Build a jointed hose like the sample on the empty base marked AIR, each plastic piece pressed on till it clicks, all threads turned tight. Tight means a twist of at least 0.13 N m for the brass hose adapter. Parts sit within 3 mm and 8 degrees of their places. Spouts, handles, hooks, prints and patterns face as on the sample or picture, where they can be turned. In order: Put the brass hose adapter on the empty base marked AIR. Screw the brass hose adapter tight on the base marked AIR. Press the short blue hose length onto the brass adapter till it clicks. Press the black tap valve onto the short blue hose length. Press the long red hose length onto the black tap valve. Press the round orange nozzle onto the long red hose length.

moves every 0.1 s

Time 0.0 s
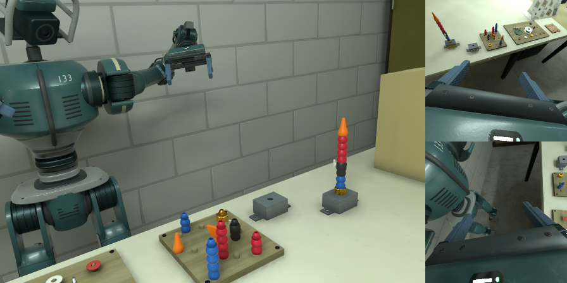C517 R383528426549565558578498437110e297538394 L480524494507556417400509497110e444527598

hold
B500501500
B501504500
B503508500
B505511500
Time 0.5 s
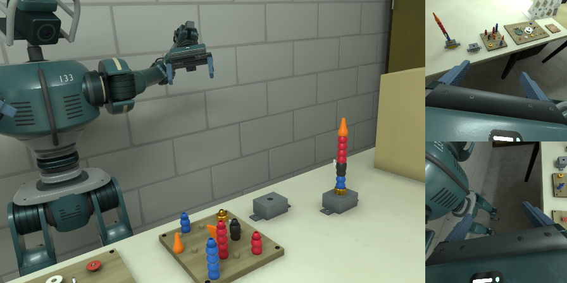C517 R384527427549565558578498437110e299538394 L481524494507556417400509497110e445527598

B506515501
B508519501
B509522500
B510524500
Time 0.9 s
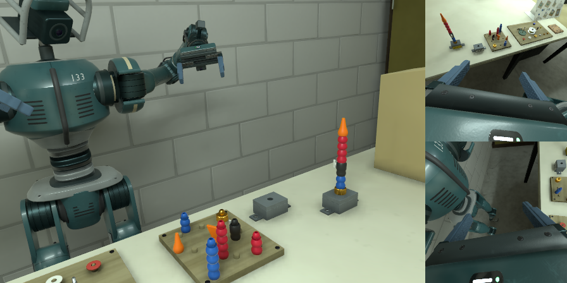C517 R392527428549565558578498437110e307538395 L489524495508556417400509497110e454527599

B511527501
B512530501
B512532501
B513534501
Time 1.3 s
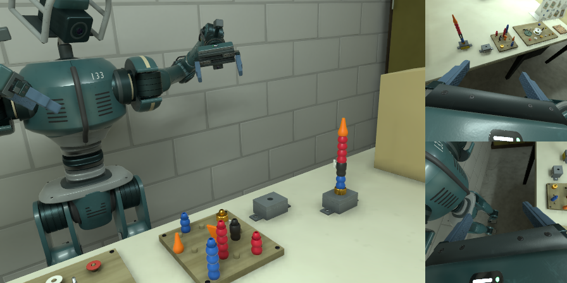C517 R407528430548565558578498437110e321538397 L505524498508556417400509497110e467527601

B514536501
B515537500
B515537500
B515537501
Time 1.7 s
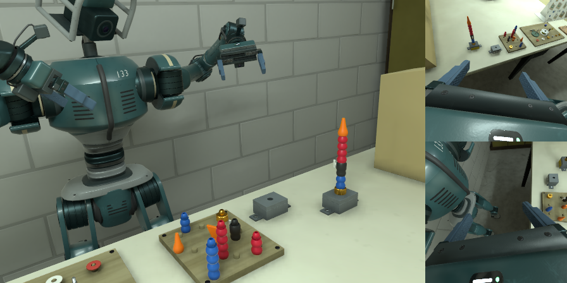C517 R425528432548565558578498437110e339538399 L522524500508556417400509497110e485527604

B515538501
B515537501
B515536501
B514535501
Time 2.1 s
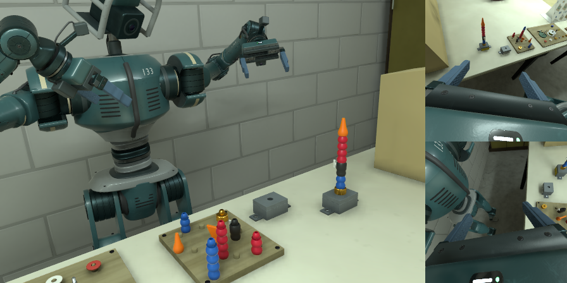C517 R443527435548565559578498438110e357538402 L540524503508556417400509496110e502527606

B513534501
B513533501
B512531501
B511528501
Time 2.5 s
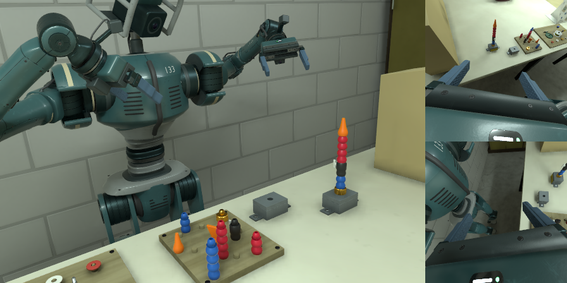C517 R459527437548565559578498438110e373538404 L556524506508556417400509496110e517527609

B510525500
B509522500
B507518500
B506515501
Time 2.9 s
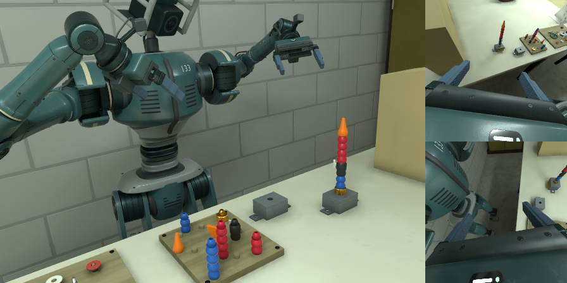C517 R470528439548565559578498438110e384538405 L566525507508556417400509496110e528527611

B505512501
B503508500
B502504500
hold
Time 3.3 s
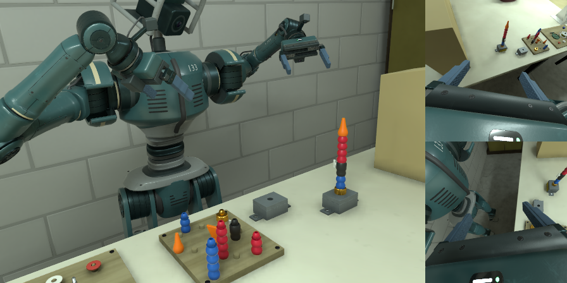C517 R474528439548565559578498438110e388538406 L570525508508556417400509496110e532527611

hold
hold
hold
R503502498500503500500
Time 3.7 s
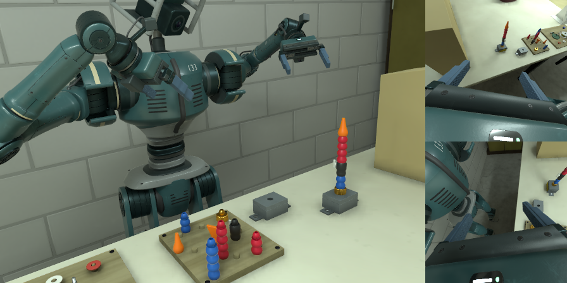C517 R474527439548565559578498438110e388538406 L570524508508556417400509496110e532527611

R507504496500506501500
R512506493500510502500
R516508490500514502500
R518510487500516502500
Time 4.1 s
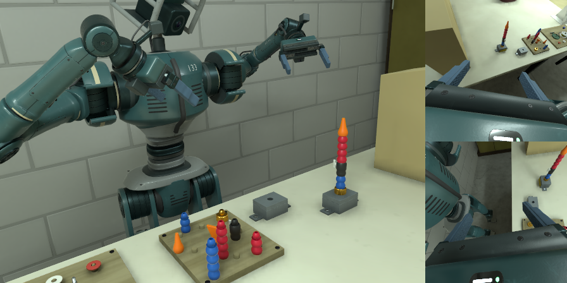C517 R479530436555566551568500427110e388538406 L570524508508556417400509496110e532527611

R518510486500517502500
R517510486500518502500
R516511485499518502500
R514511484499518502500
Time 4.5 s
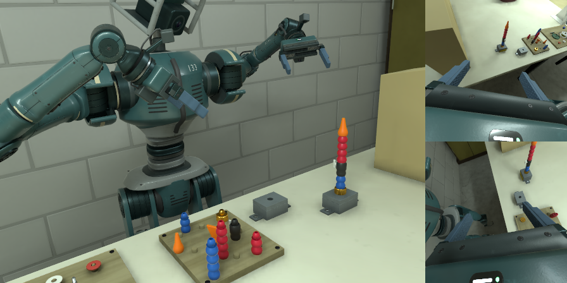C517 R486535430564568535547502412110e388537406 L570524508508556417400509496110e532527611

R513511484500518502500
R511511484500518502500
R510511484500518502500
R508511484500518502500
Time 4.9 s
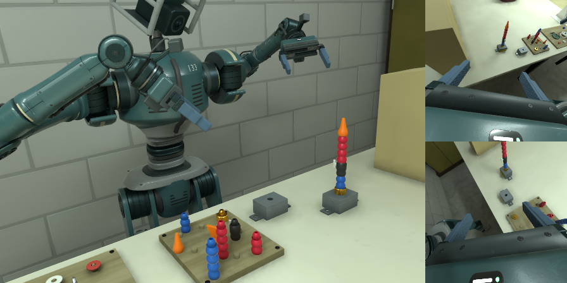C517 R492540422569570517520503402110e388537406 L570524508508556417400509496110e532527611

R506511484500517503500
R504512484500517503500
R503512484500518502500
R501512484500518502500
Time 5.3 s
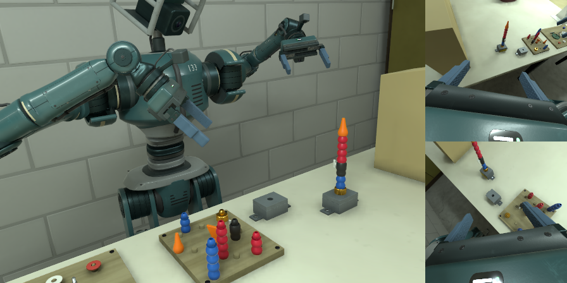C517 R494545415568573498493504400110e388536405 L570524508508556417400509496110e532527611

R499512485499518503500
R498511485499518503500
R496511486500518502500e501497499
R494512487500518502500
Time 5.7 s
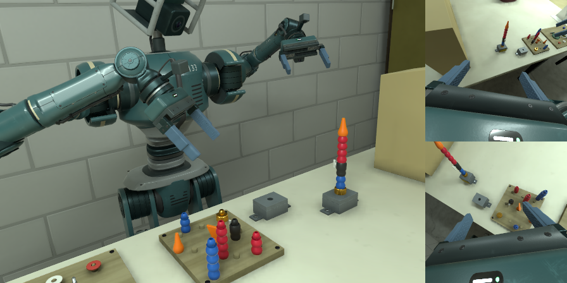C517 R493549409563575482469503405110e390535405 L570524508509556417400509496110e532528611

R493511488500518502500
R492511489500517502500
R490512490500517503500
R489511492500517503500
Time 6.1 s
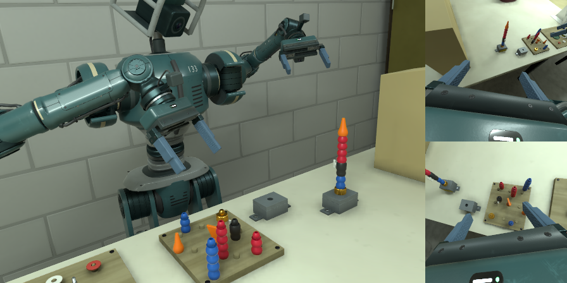C517 R489555404552577464442502419110e391536404 L570524508508556417400509496110e532528611

R490509493500515502500
R492507495500511502500
R495505497500507501500
R498502498
